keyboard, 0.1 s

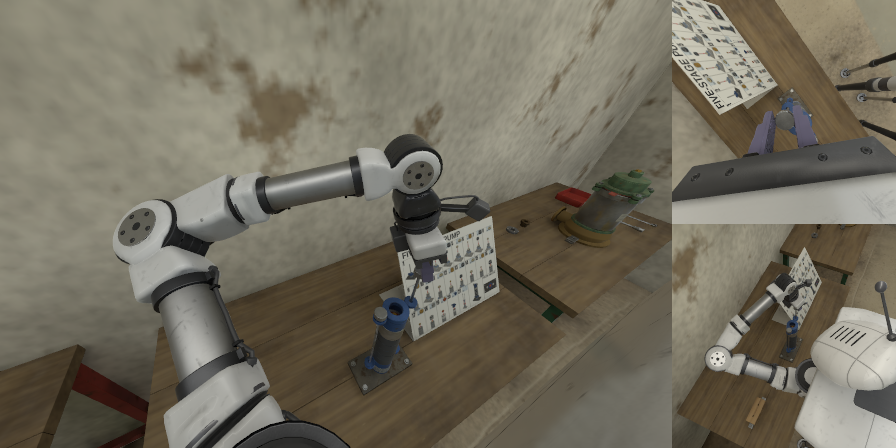R 170 334 289, 31 95 1, 2 0 -100, 26. Base. Camera 736, 0 61 79, 100 0 0

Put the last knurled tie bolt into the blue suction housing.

> f8 x26
